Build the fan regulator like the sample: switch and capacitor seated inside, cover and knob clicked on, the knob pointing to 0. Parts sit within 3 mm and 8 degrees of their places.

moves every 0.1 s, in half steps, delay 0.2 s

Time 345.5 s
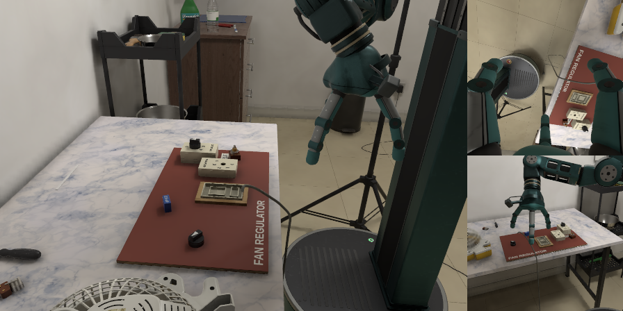C528 R552569386497600492406500534148t500416653i573542653m427542653e575516450

hold
R496494512t500506500i495497500m505497500
R489486527500502500500t500512500i490494500m510494500
R477478548499508502500t500511500i490494500m510494500
R469470567496516502500t500509500i491495500m509495500
R462464585492530507500t500506500i491495500m509495500
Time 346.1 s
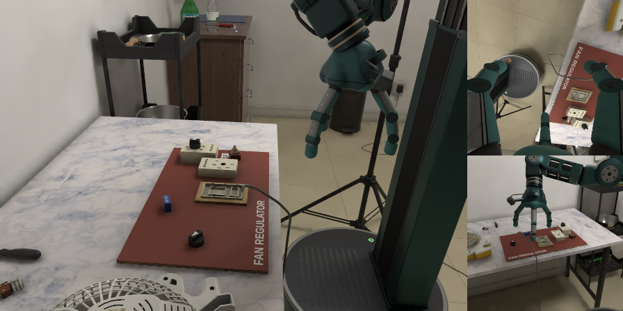C528 R550567390497600492406500535134t500425653i565538653m435538653e575517452

R457462599487544510500t500505500i491495500m509495500
R455462605482556513500t500505500i491495500m509495500
R452462608476568514500t500507500i491495500m509495500
R452464608476576511500t500508500i491495500m509495500
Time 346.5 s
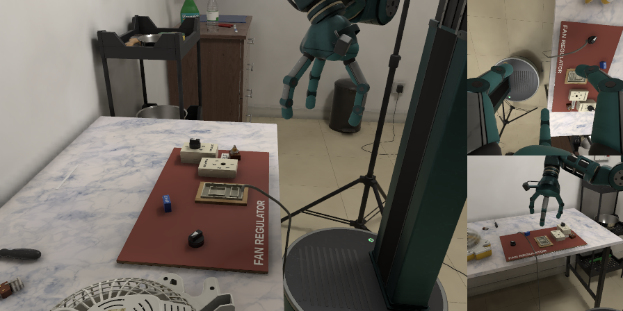C528 R542560408490598486417499556112t500433653i555532653m445532653e580520464

R452468605477582510500t500508500i490494500m510494500
R453472600479586504500t500508500i490494500m510494500
R454476596484588497500t500508500i490494500m510494500
R452478592486590492500t500508500i490494500m510494500
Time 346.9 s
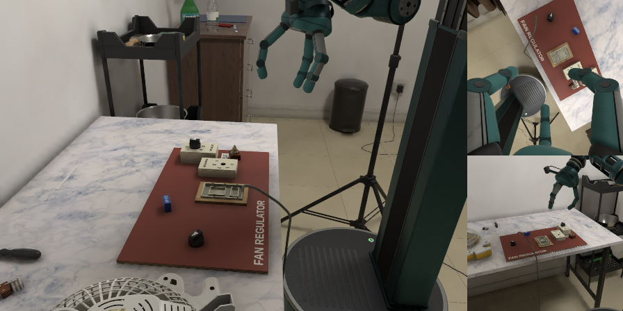C528 R531552430473594479459508591089t500442653i544525653m456525653e597522476

R453482588489590488500t500508500i489494500m511494500
R454486586488588490500t500511500i489494500m511494500
R455490582488586493500t500512500i495497500m505497500
R460496573488578496500t500513500i496498500m504498500
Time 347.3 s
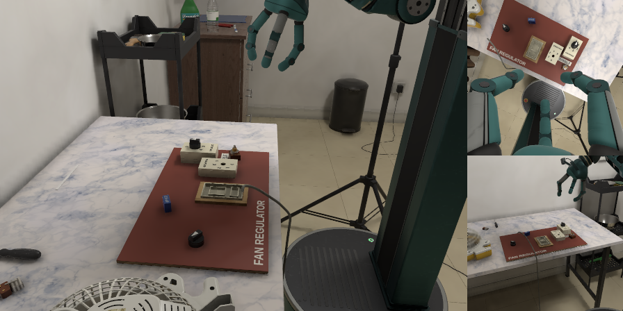C528 R522548449469594488521519596064t500452653i532518653m468518653e604521476

R466502562488566498500t500506499i498499499m502499499
R472508547489548501500t500508497i486492495m514492495
R478512534493532502500t500503500i499499500m501499500
R487512520497516500500t500507499i493496498m507496498
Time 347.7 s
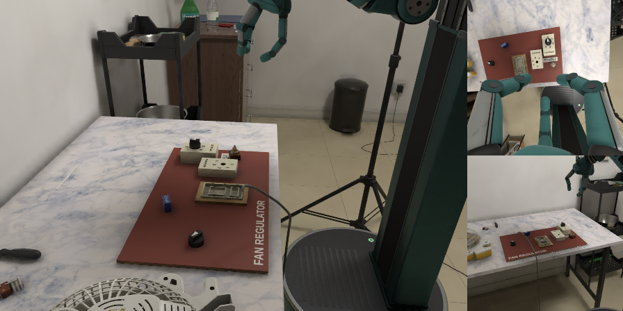C528 R514547463468595496566526571047t500465652i526515652m474515652e605521474

R495508509500506500500t500517495i484491492m516491492
Rt500500501i503502501m497502501
R501500498t500496502i509505503m491505503
hold
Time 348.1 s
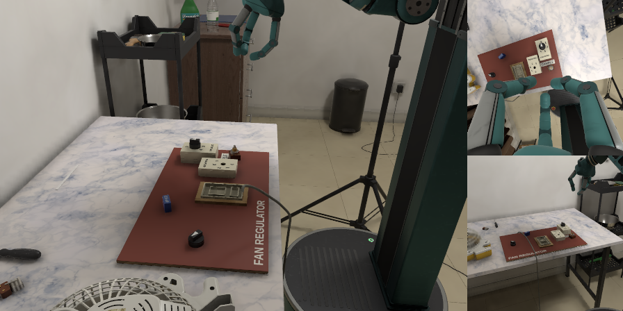C528 R512549467467594497573528563018t500478649i513507648m487507648e606521473

hold
R500502500
R500510500e500512500
R500522500e500524500
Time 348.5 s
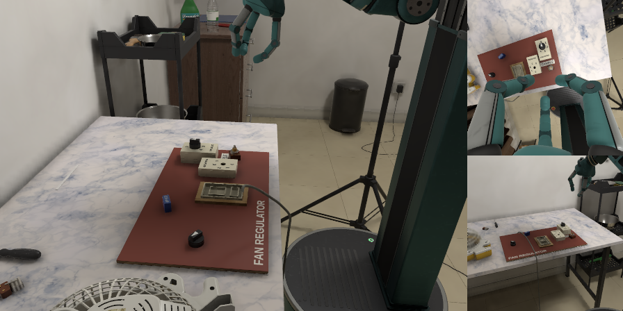C528 R512549467467594497573527563042t500471652i525514652m475514652e606521473

R500534500e500536500
R500542500e500540500
R500552500e503542500
R500552500e503542500
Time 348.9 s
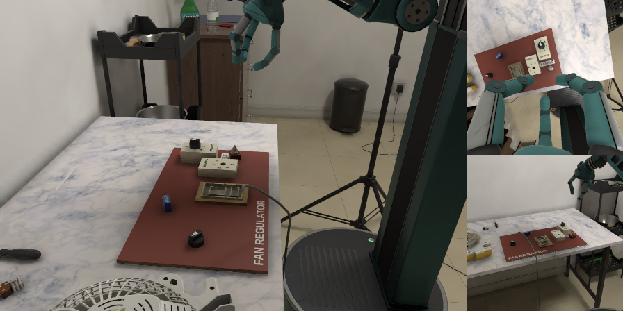C528 R512554467467594497573527563042t500471652i525515652m475515652e606525473

R500546500e501542498
R500542500e500542500
R500542500e500542500
R500544500e500542500
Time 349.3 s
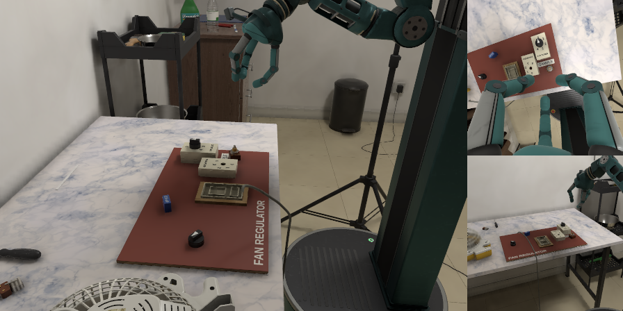C528 R512565467467594497573528563042t500471652i525515652m475515652e607534473

R500540500e500542500
R500542500e500542500
R499540502e500542500
R500538500e500542500
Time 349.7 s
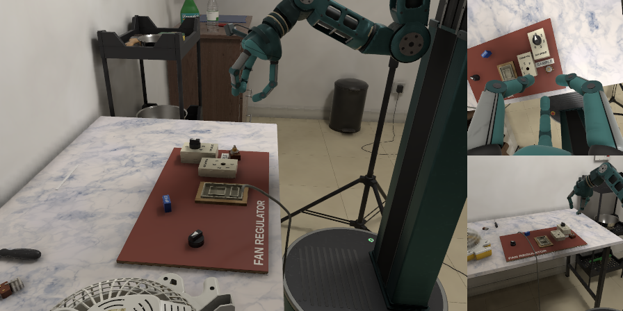C528 R512573467467594497573528563042t500471652i525515652m475515652e607542473

R500538500e500542500
R500542500e500542500
R500544500e500542500
R500542500e500542500
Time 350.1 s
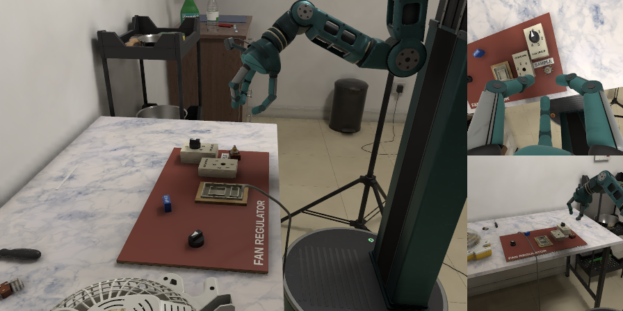C528 R512582467467594497573528563042t500471652i525515652m475515652e606551473

R500542500e500542500
R500542500e500542500
R500542500e500542500
R500538500e500542500
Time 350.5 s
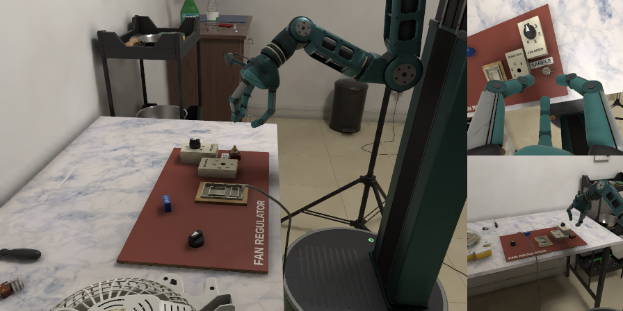C528 R512591467467594497573527563042t500471652i525515652m475515652e607560473

R500530500e497542500
R500520500e494534501
hold
hold
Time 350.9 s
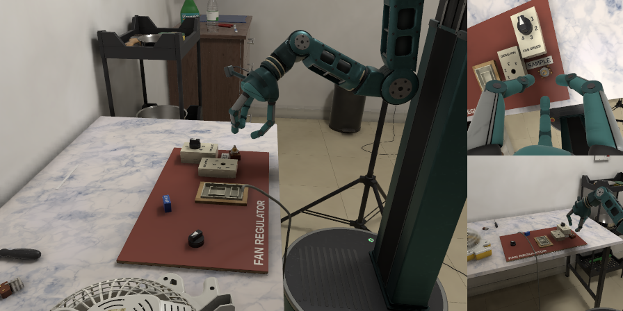C528 R512598467467594497573527563042t500471652i525515652m475515652e606568473

hold
R500502500
hold
R496502499500500497500
R484506497501500486500
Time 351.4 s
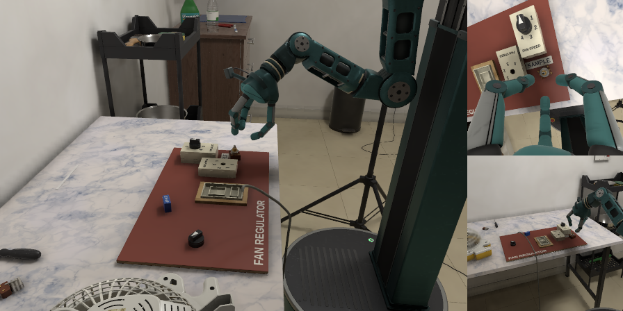C528 R512599467467594497573527563042t500471652i525515652m475515652e606571473

R471514495503498471500
R465534495505498458500
R470554496505500455500
R481558498502500468500
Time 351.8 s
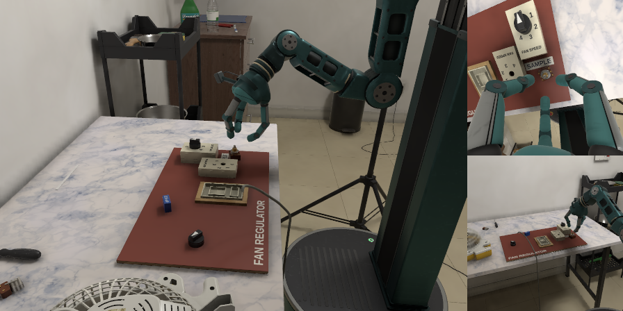C528 R508601466480598498575517564042t500471652i525515652m475515652e597572474

R494552501501500486500
R502538501
R503524500500500500500
hold
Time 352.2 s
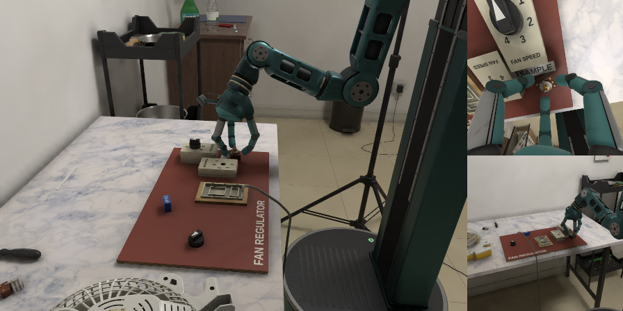C528 R506612466500600500577500564042t500471652i525515652m475515652e583571475

Rt500503500i498499500m502499500
Rt500505500i496498500m504498500
R500500500t500505500
Rt500505500i496498500m504498500
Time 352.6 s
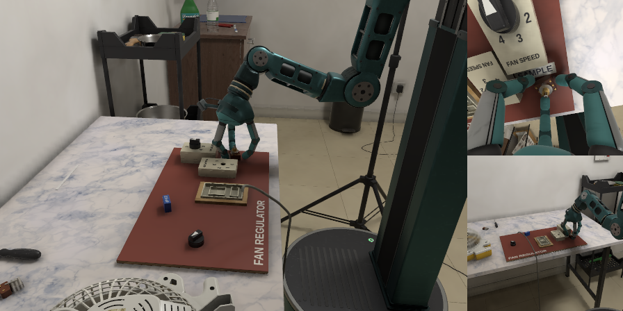C528 R506614466500600500577500564040t500472652i525514652m475514652e584571475

Rt500505500i496498500m504498500
Rt500501500i496498500m501500500
Rt500502499i497498499m503498499
Rt500506498i493496497m508496497
Rt500509496i490494495m512493495
Rt500509496
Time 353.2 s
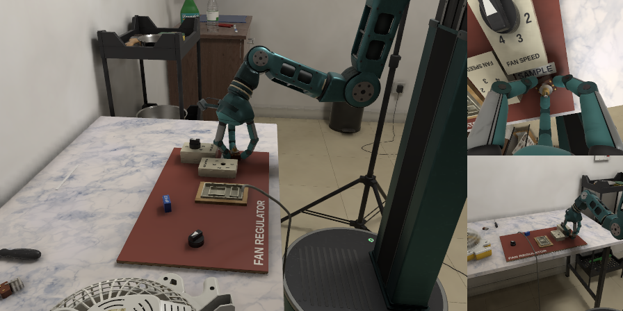C528 R506614466500600500577500564032t500476653i521512653m478513653e584571475

hold
hold
R498486499500498500500
R498472493500494503500m511493495
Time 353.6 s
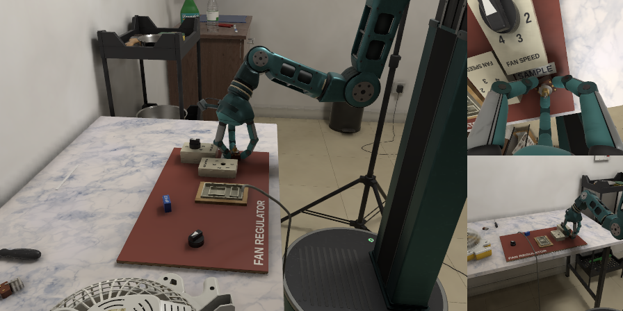C528 R506614466500600500577500564029t500478652i520511652m479512652e584571475

R496460476500480513500
R494456459498464524500
R492462443498450537500
R489470430498438544500
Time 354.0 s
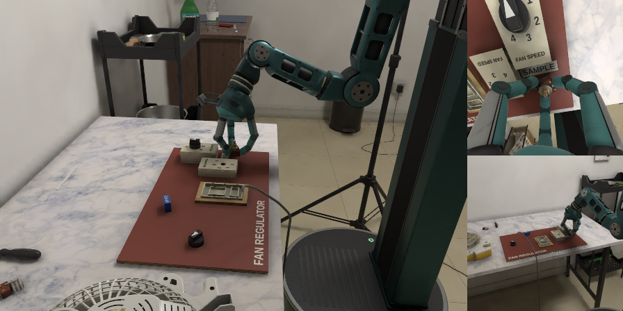C528 R505609464496600500573503569029t500478652i520511652m479512652e584571475

R487480418500430541500
R482488411506424531500
R477496407515422507500
R476502409522424482500
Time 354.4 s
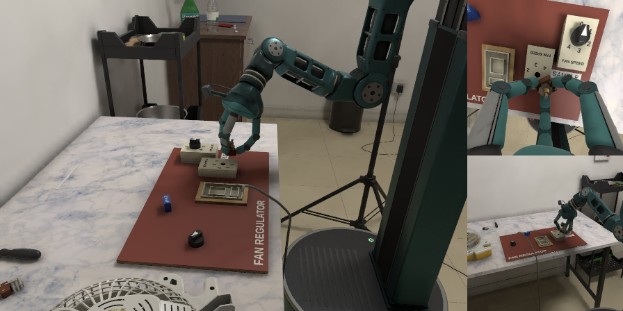C528 R503603449470595492535519592029t500478652i520511652m479512652e589572474

R474510417526432467500
R478516428526440462500
R484522443520452465500
R491526460514464476500
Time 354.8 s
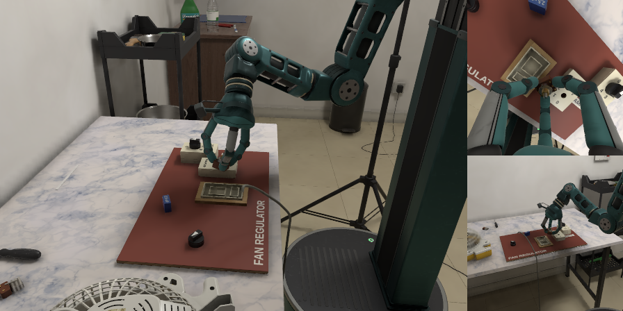C528 R498604431481598491483506598029t500478652i520511652m479512652e567568468

R496528479507480488500
R499524494
R500514500
R500506500
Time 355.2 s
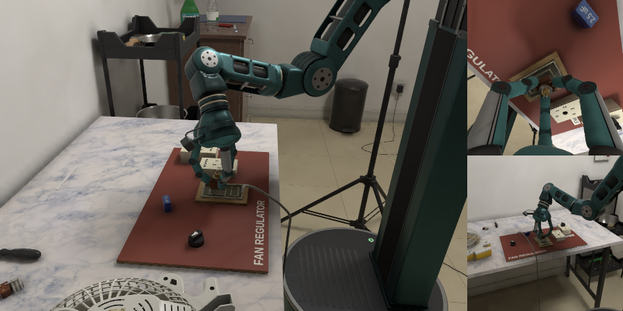C528 R496609422501600501457500591029t500478652i520511652m479512652e550559460

R500502500m511493494
Rm511492494
Rm510493495
Rm510493495
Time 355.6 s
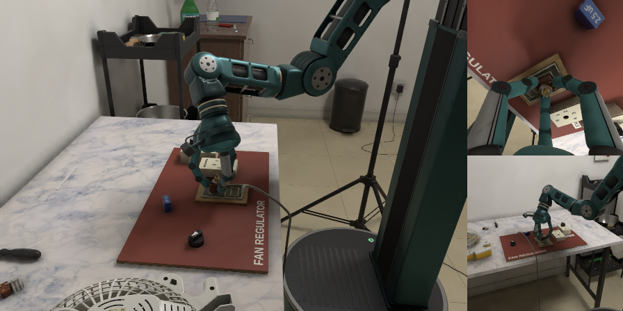C528 R496611422501600500457500590029t500478652i520511652m480512652e550559460

R500500500500500497500m510493495
R500502500505500494500m510492495
R499504502509500489500m510492495
R497504497508500491500m510492495
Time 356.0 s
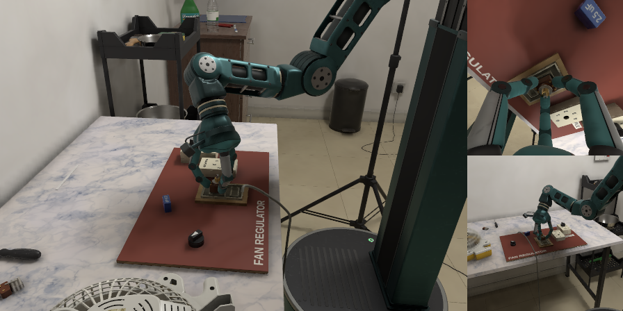C528 R496611422502600500458500591029t500478652i520511652m480512652e550559460

R495504496503500497500m510492495
R498504499494500508500m510492495
R505506504489500514500m510492495
R506504505490500510500m510492495
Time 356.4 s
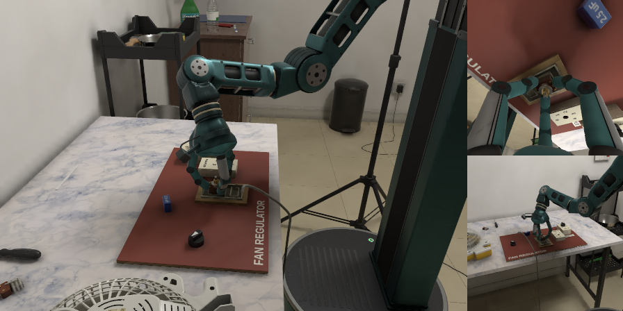C528 R496612421506600504457499590029t500478652i520511652m480512652e547556458

Rm510492495
Rm510492495
Rm510492495
Rm510492495
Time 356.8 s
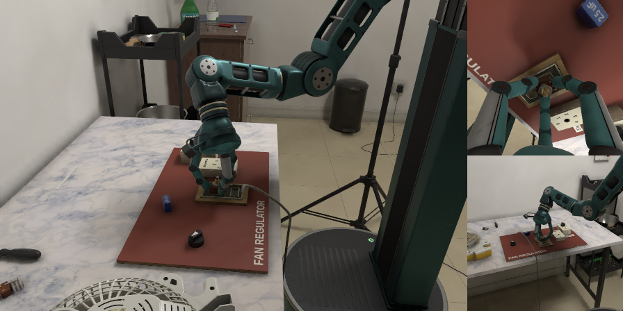C528 R496612422500600498457502590029t500478652i519511652m480512652e551560460

R499500502m510492495
R499502502t500506498i493496497m507494496
R499498502t500502499i498499499m503498499
R500494500t500499500i501500500m499500500
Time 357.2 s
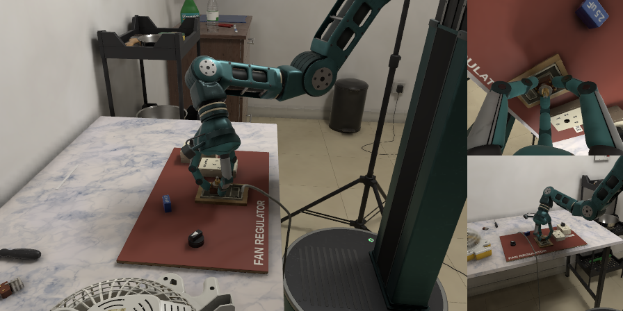C528 R496613422501600499457502590029t500478652i520511652m480512652e551560460

Rt500499500i501501500
Rt500498500i502501500m499501500
Rt500498500i502501500m498501500
Rt500496500i503502500m497502500
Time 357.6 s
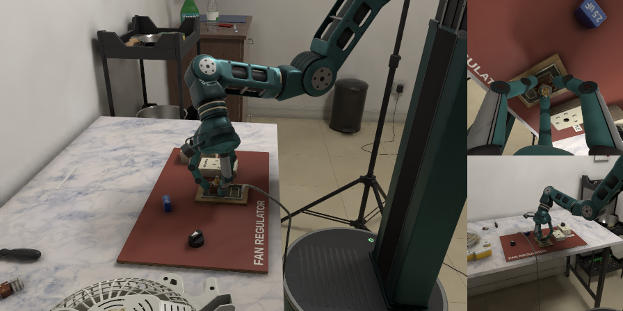C528 R496612422501600499457502590033t500476652i521512652m478513652e551559460

hold
Ri502501500
R500498500t500499500i502501500
R500488500502500501500t500499500
R498474499499502504500
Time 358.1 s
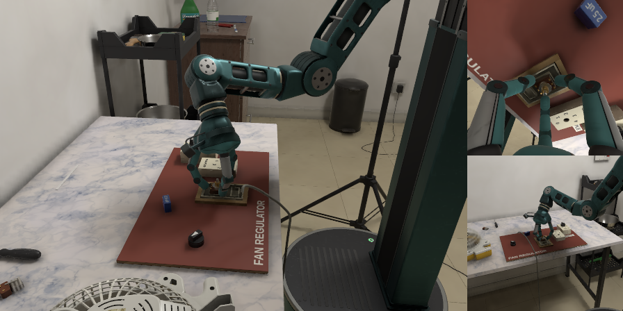C528 R496612422501600499457502590040t500472652i524514652m475514652e551559460

R494458498493508512500
R488448496487514523500t500503500i498499500m502499500
R479446491476524537500t500504499i496498499m504497499
R471454485467534545500t500514495i484491493m517490493
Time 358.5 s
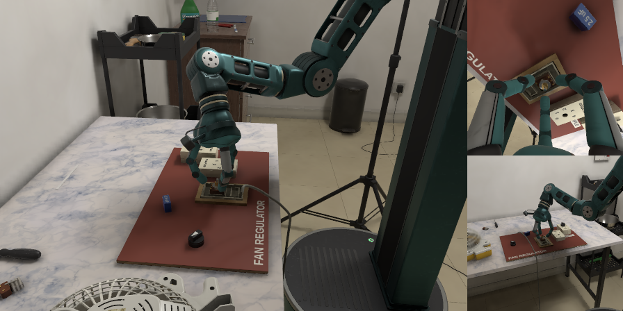C528 R496607422497600497459501591042t500471653i525515652m475515652e552560461

R452464477467550532500t500501500i499500500m501499500
R434474467472560513500t500510497i489493495m512493495
R428490462478556498500t500494503i506504504m493504504
R435506466483544492500t500496502
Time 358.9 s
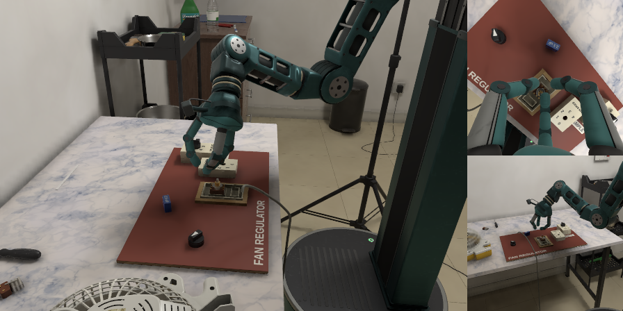C528 R489597418469593482481512597021t500480650i516509649m485509649e563566465

R453512475489530494500m492505503
R471514485493516499500
R488508493t500499500
R496504499
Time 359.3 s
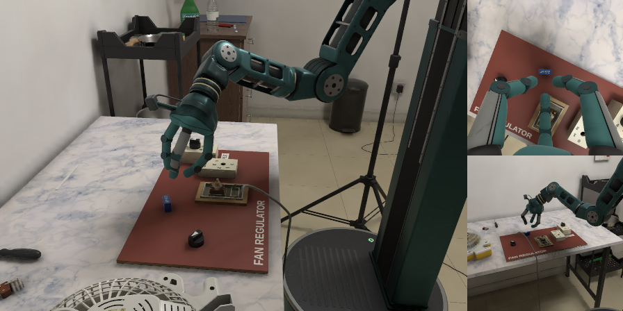C528 R475597412466592481514525596032t500476652i521512652m479512653e558563462

R500500500500500500500
hold
R500500500
R498502499501500498500
R487502494507500485500
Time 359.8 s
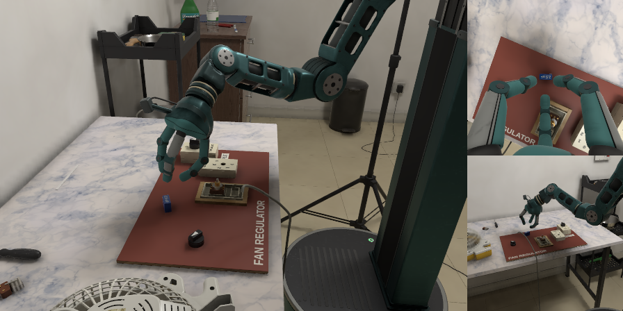C528 R474598411465592481516526595034t500475652i522513653m478513652e557563462

R476506488515500471500
R473518486519500464500
R479532488520500462500
R485540490520500465500
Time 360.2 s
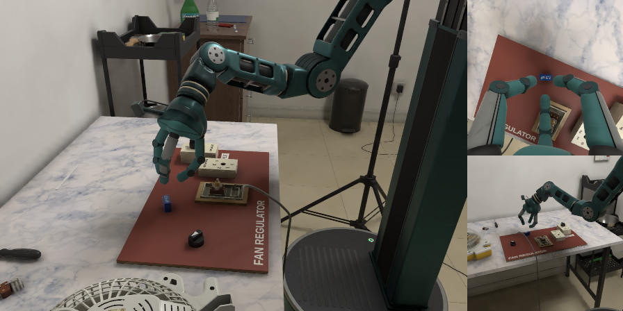C528 R472599410474596486519520596034t500475652i522513653m478513652e550559459

R489544494514500476500
R497548497507500485500
R502542501
R502526501
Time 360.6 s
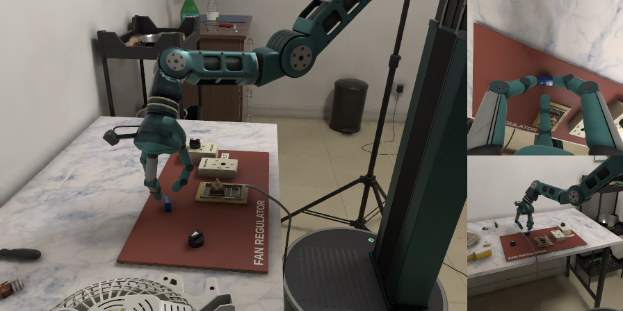C528 R468607408498600499521502598034t500475652i522513653m478513652e534545451

R502514501
R500504500t500503500i497498500m502499500
Rt500505500i495497500m504498500
Rt500505500
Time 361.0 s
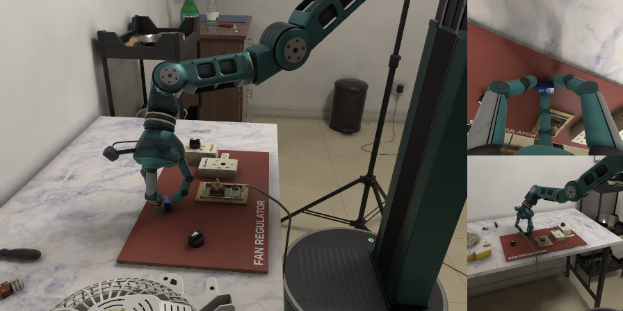C528 R469613408500600500521500598034t500475652i522513653m478513652e532542450

Rt500505500i495497500m504498500
Rt500505500i495497500m504498500
Rt500505500i495497500m504498500
Rt500505500i495497500m501500500
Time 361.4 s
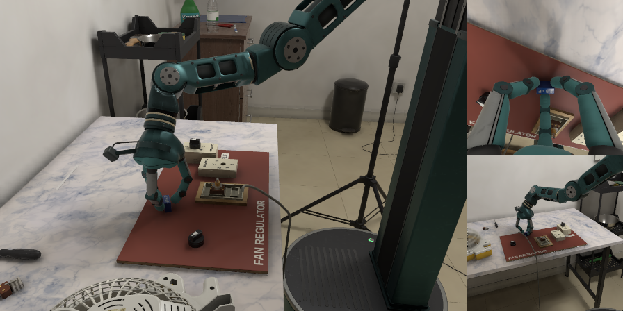C528 R469613408500600499521500598024t500480652i517510653m481511652e532542450

Rt500502499i497498498m503498499
Rt500504497i493496495m507496496
Rt500505497i492495495m510494495
Ri493496496
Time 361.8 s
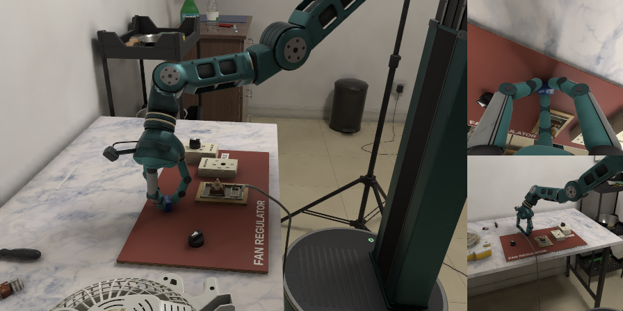C528 R469613408500600499521500598017t500485653i513507653m482510653e532542450

Rm509495496
hold
hold
R502486501
R503472503500502503500
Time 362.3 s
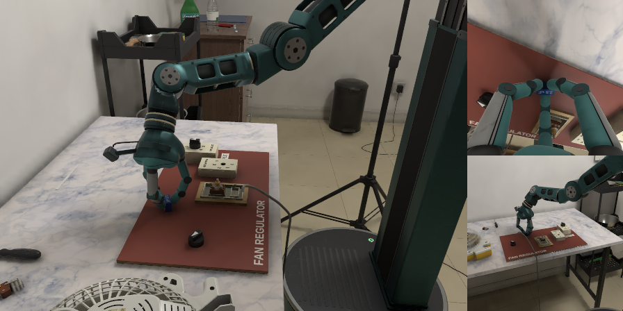C528 R469613408500600499521500598014t500486651i511506651m483510652e532542450

R513462506497504507500
R525460510492508514500
R537460514487510520500
R549468519482514526500
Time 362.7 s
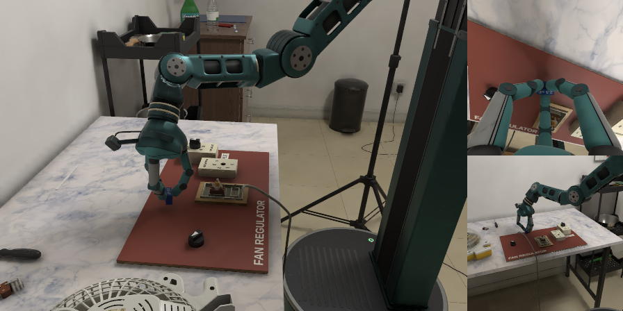C528 R470607409497600498523503597012t500488651i509505650m482510653e536546452

R559474522478516534500
R568478527479520529500
R583484531488524506500
R595494535499528479500
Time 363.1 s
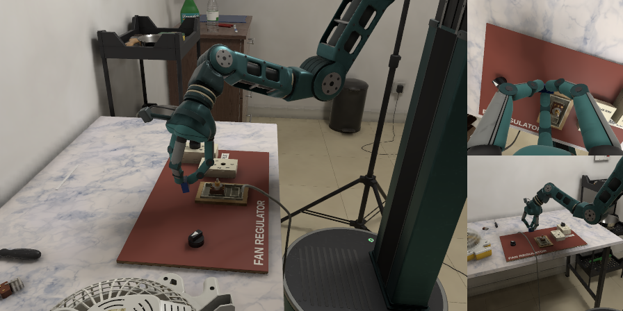C528 R480600412476596486530521593010t500488650i509505650m484509652e556562460

R587508532512526456500
R572524525519522444500
R549538516516516454500
R528546510510510472500
